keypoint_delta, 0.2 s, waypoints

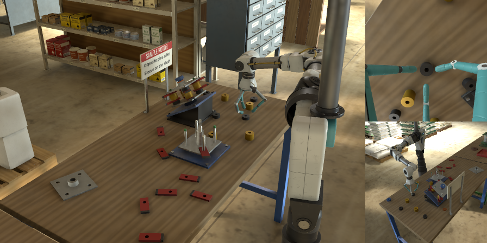R 309 965 1852, 0 100 0, -96 0 29, 50, tips 0 -32 171, 27 16 171, -27 16 171. Base. Camera 988, -1 48 88, 100 1 0

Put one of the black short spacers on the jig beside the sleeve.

R500503500496500503505500500t500500501i499500500m500500500
